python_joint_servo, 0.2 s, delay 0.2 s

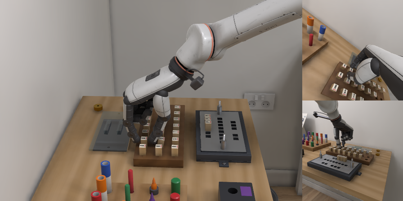R joints 45 8 112 28 30 -58, 530 -369 52, 5 -3 -100, 93 -37 6, 6, tips 22 46 176, 22 87 179, 9 61 105, -14 57 94, -30 55 85. Torso joints 365. Base. Camera 782 586 642, -25 -86 -44, -96 28 -2
arm.servo_j([0.792, 0.144, 1.959, 0.481, 0.517, -1.020])
arm.gripper.move(0.006)
arm.move_thumb(0.022, 0.046, 0.176)
arm.move_index(0.022, 0.087, 0.179)
arm.move_middle(0.009, 0.061, 0.105)
arm.move_ring(-0.014, 0.057, 0.094)
arm.move_little(-0.030, 0.055, 0.085)
torso.move(0.365)
base.move(0.000, 0.000, 0.000)

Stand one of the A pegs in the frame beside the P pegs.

arm.servo_j([0.792, 0.144, 1.961, 0.488, 0.513, -1.025])
arm.gripper.move(0.001)
arm.move_thumb(0.022, 0.050, 0.176)
arm.move_index(0.023, 0.080, 0.178)
arm.move_middle(0.009, 0.062, 0.105)
arm.move_ring(-0.014, 0.057, 0.093)
arm.move_little(-0.030, 0.056, 0.084)
